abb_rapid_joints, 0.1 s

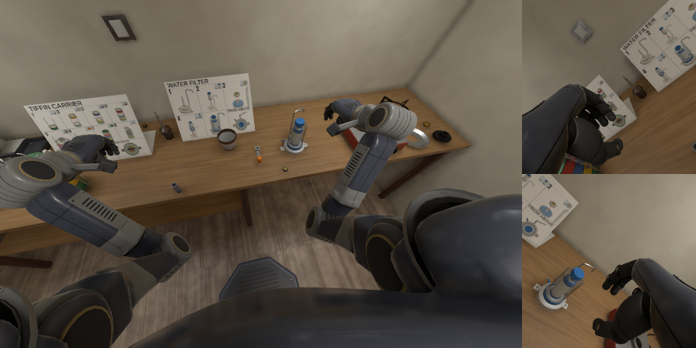R joints 10 28 21 117 14 -91 -29, 505 -349 332, 33 -11 -94, 95 3 32, 44, tips 15 17 124, 24 76 126, 7 77 126, -10 40 66, -21 39 60. L joints 4 29 29 117 13 -92 -33, 501 350 332, 33 11 -94, -94 1 -33, 27, tips 15 -25 124, 21 -68 125, 4 -68 126, -12 -68 122, -27 -71 109. Torso joints 677. Base. Camera 101 -17 745, 52 -11 -84, -21 -98 0
T_ROB_R: MoveAbsJ [10.4,28.1,20.8,116.6,13.9,-91.4,-29.4], vmax, fine, tool0;
T_ROB_R: g_MoveTo 44.4;
T_ROB_R: Set_thumb [15.4,17.1,124.3];
T_ROB_R: Set_index [24.1,76.4,125.6];
T_ROB_R: Set_middle [6.5,76.6,125.5];
T_ROB_R: Set_ring [-9.7,40.1,66.2];
T_ROB_R: Set_little [-21.4,38.7,59.6];
T_ROB_L: MoveAbsJ [4.4,29.0,29.3,116.9,12.6,-92.0,-32.7], vmax, fine, tool0;
T_ROB_L: g_MoveTo 27.4;
T_ROB_L: Set_thumb [15.4,-25.4,124.3];
T_ROB_L: Set_index [21.1,-67.9,125.2];
T_ROB_L: Set_middle [4.4,-67.6,125.6];
T_ROB_L: Set_ring [-12.0,-68.0,121.6];
T_ROB_L: Set_little [-27.2,-70.5,109.4];
Set_torso [677.5];
Set_base [0.0,0.0,0.0];

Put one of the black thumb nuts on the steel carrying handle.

T_ROB_R: MoveAbsJ [10.3,28.1,20.8,116.7,13.8,-91.4,-29.3], vmax, fine, tool0;
T_ROB_R: g_MoveTo 44.2;
T_ROB_R: Set_thumb [15.4,17.0,124.3];
T_ROB_R: Set_index [24.1,76.5,125.6];
T_ROB_R: Set_ring [-9.8,40.1,65.9];
T_ROB_R: Set_little [-21.2,38.7,59.7];
T_ROB_L: MoveAbsJ [4.5,29.1,29.4,116.8,12.7,-92.1,-32.8], vmax, fine, tool0;
T_ROB_L: g_MoveTo 27.3;
T_ROB_L: Set_index [20.9,-68.6,125.8];
T_ROB_L: Set_middle [4.4,-67.5,125.6];
Set_base [0.1,-39.3,0.0];
